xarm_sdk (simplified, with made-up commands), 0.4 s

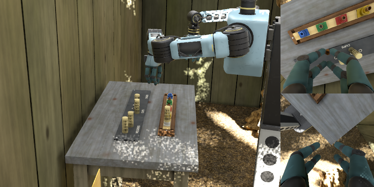R 339 -382 179, 0 0 -100, 86 -50 0, 34, tips 18 -25 131, 19 25 131, -19 25 131, -19 -26 131. L 463 -53 134, 0 0 -100, 13 99 0, 8, tips 19 13 131, 19 -11 131, -19 -8 131, -19 5 131. Base. Camera -30 1675 734, 29 -89 -35, -95 -31 1
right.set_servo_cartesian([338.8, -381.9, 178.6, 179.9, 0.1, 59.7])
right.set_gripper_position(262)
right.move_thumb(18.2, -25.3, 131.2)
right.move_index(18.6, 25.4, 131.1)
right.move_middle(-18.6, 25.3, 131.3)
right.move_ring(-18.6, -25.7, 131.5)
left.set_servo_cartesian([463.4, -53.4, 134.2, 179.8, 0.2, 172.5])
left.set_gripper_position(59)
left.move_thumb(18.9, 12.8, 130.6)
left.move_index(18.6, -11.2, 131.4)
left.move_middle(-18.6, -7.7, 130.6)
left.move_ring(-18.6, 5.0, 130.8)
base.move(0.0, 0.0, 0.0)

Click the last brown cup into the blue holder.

right.set_servo_cartesian([338.7, -382.2, 178.5, 179.9, 0.1, 59.7])
right.set_gripper_position(268)
right.move_thumb(18.2, -25.3, 131.3)
right.move_index(18.6, 25.3, 131.2)
right.move_middle(-18.6, 25.0, 131.3)
right.move_ring(-18.6, -25.2, 131.4)
left.set_servo_cartesian([417.4, -143.7, 101.0, 180.3, 0.4, 162.7])
left.set_gripper_position(0)
left.move_thumb(18.9, 8.8, 129.6)
left.move_index(18.6, -3.7, 128.9)
left.move_middle(-18.6, -1.7, 128.6)
left.move_ring(-18.6, -1.5, 128.3)
base.move(-0.1, 0.1, 0.0)
